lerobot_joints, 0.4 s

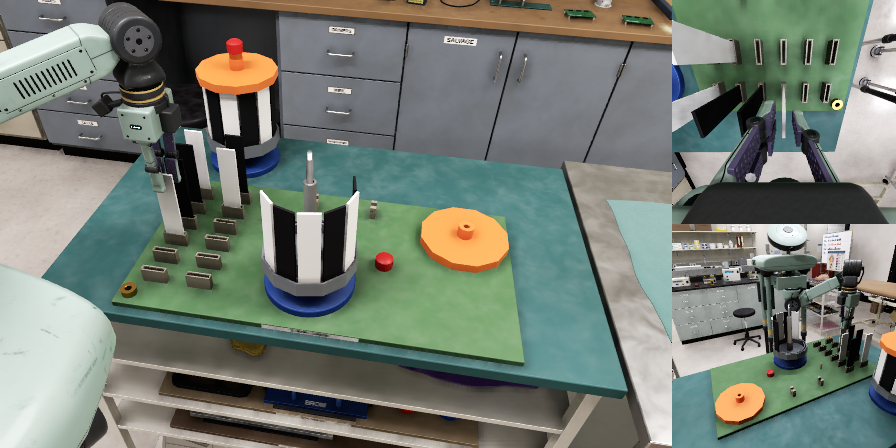R joints -69 115 72 100 62 102 -135, 664 100 165, -1 0 -100, -99 -12 1, 21. Torso joints 603. Base. Camera 43 -368 693, 73 19 -65, 27 -96 3
{"j1.pos": -69.4, "j2.pos": 114.8, "j3.pos": 71.9, "j4.pos": 100.3, "j5.pos": 61.6, "j6.pos": 101.9, "j7.pos": -134.6, "grip.pos": 18, "t1.pos": 602.6, "forward.pos": 0.0, "left.pos": 0.0, "turn_left.pos": 0.0}

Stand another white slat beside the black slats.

{"j1.pos": -69.5, "j2.pos": 114.1, "j3.pos": 72.7, "j4.pos": 101.4, "j5.pos": 62.3, "j6.pos": 100.9, "j7.pos": -135.1, "grip.pos": 17, "t1.pos": 602.6, "forward.pos": 0.0, "left.pos": 0.0, "turn_left.pos": 0.0}
